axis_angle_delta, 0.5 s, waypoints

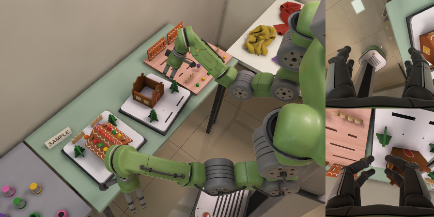R 540 -239 120, 28 -4 -96, -4 100 -5, 24, tips 18 -20 146, 18 20 146, -18 19 146, -18 -20 146. L 460 337 135, 0 0 -100, 74 -67 0, 126, tips 18 74 147, 18 -74 147, -18 -74 147, -18 74 147. Base. Camera 236 586 1100, 21 -52 -83, -92 -38 0

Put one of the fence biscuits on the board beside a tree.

right position: -2.4 -3.8 -1.4; rotation: -0.17 0.24 0.96 37.7; thumb: 0.0 -0.1 0.0; index: 0.0 0.0 0.0; middle: 0.0 0.0 0.0; ring: 0.0 0.0 0.0
left position: 0.0 0.0 0.0
base: 0.0 0.0 0.0
